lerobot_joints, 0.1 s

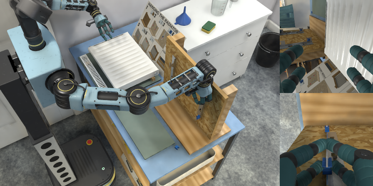R joints 83 40 -72 44 76 -91 -89, 618 -411 308, 7 0 -100, -1 100 0, 0, tips 19 -5 129, 19 5 131, -19 13 130, -19 -11 130. L joints 56 65 -80 65 -26 75 68, 483 304 221, 8 -90 -44, -4 44 -90, 64, tips 19 40 131, 19 -40 131, -19 -40 131, -19 40 131. Torso joints 839. Base. Camera 3 -956 1415, 28 52 -80, 87 -50 -2
{"right_j1.pos": 82.8, "right_j2.pos": 40.4, "right_j3.pos": -71.7, "right_j4.pos": 43.6, "right_j5.pos": 76.2, "right_j6.pos": -91.1, "right_j7.pos": -88.6, "right_grip.pos": 0, "right_thumb_x.pos": 18.7, "right_thumb_y.pos": -4.8, "right_thumb_z.pos": 129.3, "right_index_x.pos": 18.6, "right_index_y.pos": 4.5, "right_index_z.pos": 130.7, "right_middle_x.pos": -18.6, "right_middle_y.pos": 12.6, "right_middle_z.pos": 130.4, "right_ring_x.pos": -18.6, "right_ring_y.pos": -10.6, "right_ring_z.pos": 130.3, "left_j1.pos": 55.8, "left_j2.pos": 65.0, "left_j3.pos": -80.5, "left_j4.pos": 65.2, "left_j5.pos": -26.0, "left_j6.pos": 75.1, "left_j7.pos": 68.3, "left_grip.pos": 57, "left_thumb_x.pos": 18.6, "left_thumb_y.pos": 40.0, "left_thumb_z.pos": 131.1, "left_index_x.pos": 18.6, "left_index_y.pos": -39.9, "left_index_z.pos": 131.4, "left_middle_x.pos": -18.6, "left_middle_y.pos": -39.8, "left_middle_z.pos": 131.4, "left_ring_x.pos": -18.6, "left_ring_y.pos": 39.8, "left_ring_z.pos": 131.4, "t1.pos": 838.8, "forward.pos": 0.0, "left.pos": 0.0, "turn_left.pos": 0.0}

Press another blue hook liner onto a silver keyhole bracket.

{"right_j1.pos": 82.7, "right_j2.pos": 40.5, "right_j3.pos": -71.7, "right_j4.pos": 43.7, "right_j5.pos": 76.2, "right_j6.pos": -91.0, "right_j7.pos": -88.5, "right_grip.pos": 0, "right_thumb_x.pos": 18.7, "right_thumb_y.pos": 17.2, "right_thumb_z.pos": 115.3, "right_index_x.pos": 18.6, "right_index_y.pos": -31.4, "right_index_z.pos": 101.7, "right_middle_x.pos": -18.6, "right_middle_y.pos": -24.2, "right_middle_z.pos": 105.5, "right_ring_x.pos": -18.6, "right_ring_y.pos": 25.4, "right_ring_z.pos": 104.4, "left_j1.pos": 55.8, "left_j2.pos": 65.0, "left_j3.pos": -80.5, "left_j4.pos": 65.2, "left_j5.pos": -26.0, "left_j6.pos": 75.1, "left_j7.pos": 68.3, "left_grip.pos": 57, "left_thumb_x.pos": 18.6, "left_thumb_y.pos": 39.9, "left_thumb_z.pos": 131.1, "left_index_x.pos": 18.6, "left_index_y.pos": -40.1, "left_index_z.pos": 131.4, "left_middle_x.pos": -18.6, "left_middle_y.pos": -40.1, "left_middle_z.pos": 131.4, "left_ring_x.pos": -18.6, "left_ring_y.pos": 40.0, "left_ring_z.pos": 131.4, "t1.pos": 838.8, "forward.pos": 0.0, "left.pos": 0.1, "turn_left.pos": 0.0}
